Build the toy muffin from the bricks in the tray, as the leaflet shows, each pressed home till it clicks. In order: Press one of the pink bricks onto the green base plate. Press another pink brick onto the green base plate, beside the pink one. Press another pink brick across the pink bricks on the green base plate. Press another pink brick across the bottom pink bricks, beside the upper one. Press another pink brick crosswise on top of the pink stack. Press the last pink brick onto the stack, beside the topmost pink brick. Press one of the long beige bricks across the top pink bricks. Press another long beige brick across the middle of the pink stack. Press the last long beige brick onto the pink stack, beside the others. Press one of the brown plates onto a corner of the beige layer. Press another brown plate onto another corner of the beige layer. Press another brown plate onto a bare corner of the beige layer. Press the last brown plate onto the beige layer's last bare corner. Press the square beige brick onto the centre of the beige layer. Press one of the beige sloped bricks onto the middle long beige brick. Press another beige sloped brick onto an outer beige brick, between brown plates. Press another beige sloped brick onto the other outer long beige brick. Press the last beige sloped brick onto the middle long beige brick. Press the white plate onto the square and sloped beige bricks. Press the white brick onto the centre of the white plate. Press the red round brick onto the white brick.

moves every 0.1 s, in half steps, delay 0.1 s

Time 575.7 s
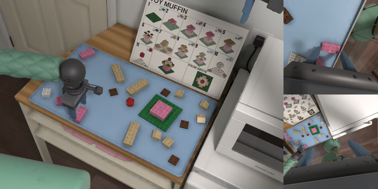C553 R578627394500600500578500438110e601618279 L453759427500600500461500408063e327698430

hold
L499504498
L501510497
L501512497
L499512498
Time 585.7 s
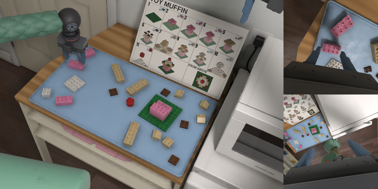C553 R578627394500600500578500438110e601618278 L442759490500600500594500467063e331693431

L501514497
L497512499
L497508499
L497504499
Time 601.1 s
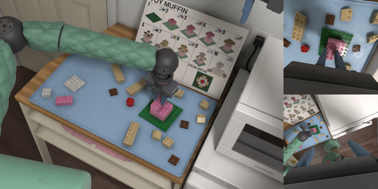C553 R577627394500600500578500438110e601617279 L528752435500600501581500441024e403682443

L497524499
L497512499
L497500499
L497498499
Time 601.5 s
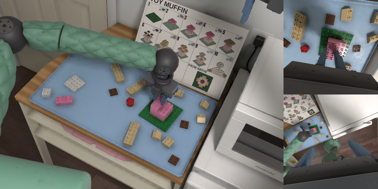C553 R578627395500600500578500438110e601618279 L528752435500600500581500441024e403681443

hold
hold
hold
L497498497500500500510
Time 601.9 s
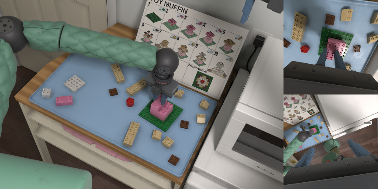C553 R578627394500600500578500438110e601618279 L528752435500600500581500441024e403681443

L497498497500500500507
hold
hold
hold
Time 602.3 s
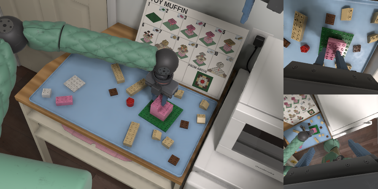C553 R578627394500600500578500438110e601618279 L528752435500600500581500441031e403681443

hold
L497486499
L496478499500502500532
L489476500500506500500
L481480500500514500500
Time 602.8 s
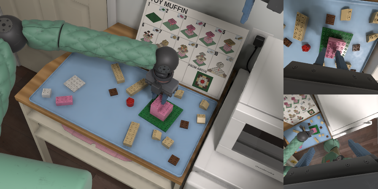C553 R578627394500600500578500438110e601618279 L528750435500600500580500440031e402680442

L463488503500526500500
L444494505500538500500e451512506
L424496506499554498500e430516506
L407496507500568500500
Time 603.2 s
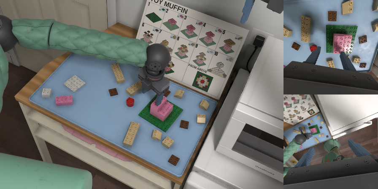C553 R578627394500600500578500438110e601618279 L519748436500600500565500424063e395681443

L386498508500580500500
L376498510500590500500e382536497
L370500510500594500500e380534489
L374498508501594502500e380534483
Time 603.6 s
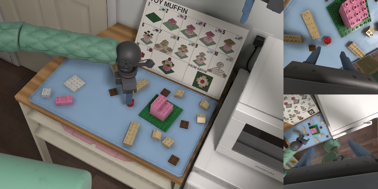C553 R577627394500600500578500438110e601618279 L495748438501600500509500400063e371686443

L370498510501596502500e377538475
L374500510499592503500e381536470
L372504511498594501500e385536462
L372514511500594500500
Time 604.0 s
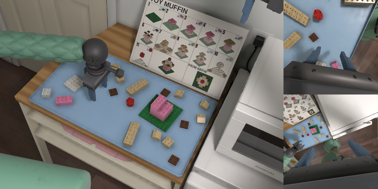C553 R578627394500600500578500438110e601618278 L468748440501600500443500418063e345693437

L382526508500586500500
L400532505501574502500
L418534508501562502500e434534464
L434532506500548500500e448524467
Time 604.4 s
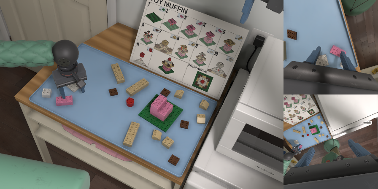C553 R577627394500600500578500438110e601618278 L444754442500600500406500465063e321702427

L456522503500532500500e465520478
L472514499500520500500
L487504498
L496500499
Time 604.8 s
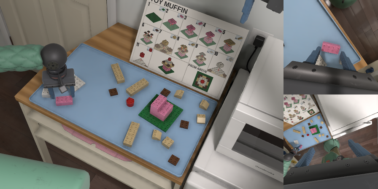C553 R577627394500600500578500438110e601618279 L435759443501600500401501486063e311706421

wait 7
L499498498
hold
hold
L500498500
hold
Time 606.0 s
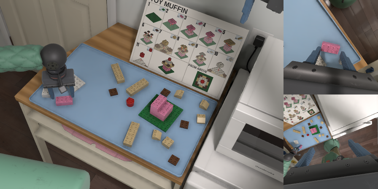C553 R577627394500600500578500438110e601618279 L436759443500600500401500486063e312706421

L499498498
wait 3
L501504496
L502510495501502502500
L501512496
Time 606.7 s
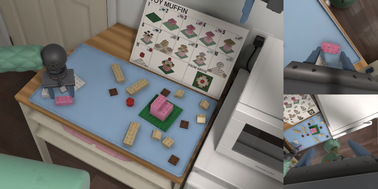C553 R577627394500600500578500438110e601618279 L436760443500600500401500486063e312706421

L499512498
L497508499
L497506499
hold
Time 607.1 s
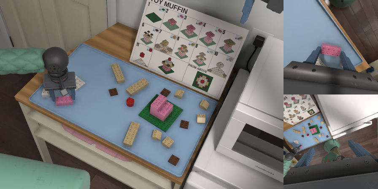C553 R578627394500600500578500438110e601618279 L436763443500600500401499487063e312707421

hold
L499496498502500499481
hold
L499498498
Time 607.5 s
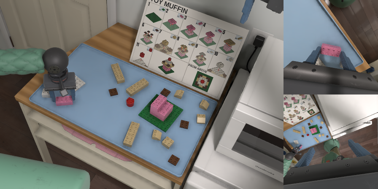C553 R577627394500600500578500438110e601618279 L436763443500600500401500487063e312708421

hold
hold
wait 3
L508488497500498500500
L520472495500496500500
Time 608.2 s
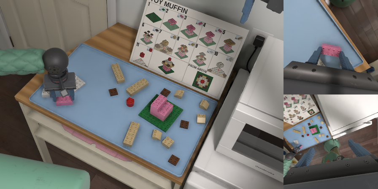C553 R577627394500600500578500438110e601618279 L436763443500600500401500486056e312708421

L538448493500492500500
L556432491500486500500e558462533
L580424487500482500500e578452542
L597432485500478500500e595456547
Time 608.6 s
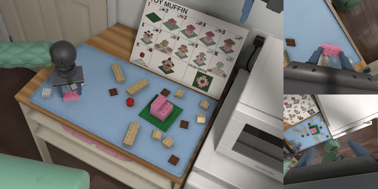C553 R577627394500600500578500438110e601618279 L446752441500600500402500478056e320702426

L613452484500472500500e613464551
L625474482499470498500e626474551
L633488481499470498500e631478547
L633496481499468498500e637482541
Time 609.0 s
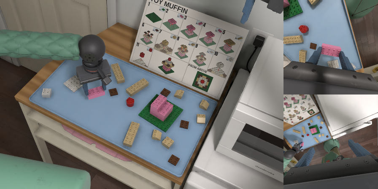C553 R578627394500600500578500438110e601618279 L472743438499600500409499459056e343693436

L632498479502468499500e639486534
L631496480502468499500e638488526
L633498481501468497500e638490517
L631498481501468497500e639494510
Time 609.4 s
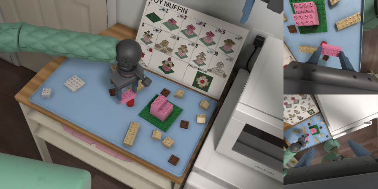C553 R578627394500600500578500438110e601618278 L505743434499600500423499436056e380687444

L617496482502472499500e624496503
L603496485501476497500e609496498
L585498487501480497500
L564498490499484498500
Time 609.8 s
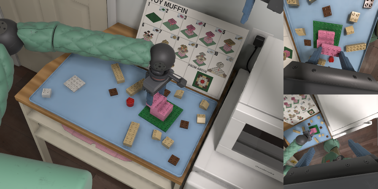C553 R578627394500600500578500438110e601618279 L526743431499600500435500424056e398685444

L542502494499488498500
L524504496
L509502497502498499500
L502498499
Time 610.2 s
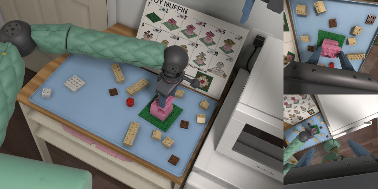C553 R578627394500600500578500438110e601618279 L535744430500600500441500419056e409686443

hold
L497496499
hold
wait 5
L496496499
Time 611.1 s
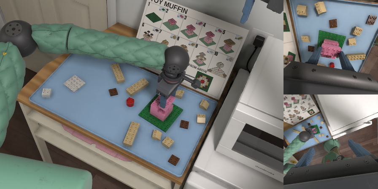C553 R578627394500600500578500438110e601618279 L535744430500600500441500419056e409686443

hold
hold
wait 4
L499504496
L501514496
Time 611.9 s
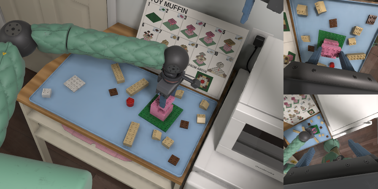C553 R578627394500600500578500438110e601618279 L534744430500600500441500419056e409686443

L501520497
L499520498e505512502
L496516499
L494510500
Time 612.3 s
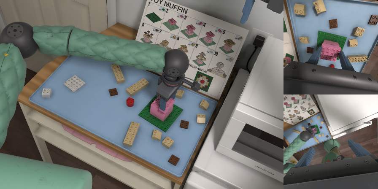C553 R578627394500600500578500438110e601618279 L535748430500600500441500419056e410688444

L496506499
L497506499
L499512498
L499518498
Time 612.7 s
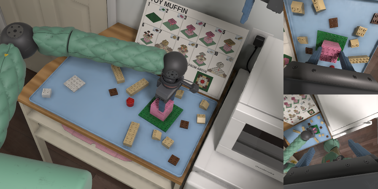C553 R578627394500600500578500438110e601618279 L534751430500600500441500419056e409689444

L497524499
L497532499
hold
hold
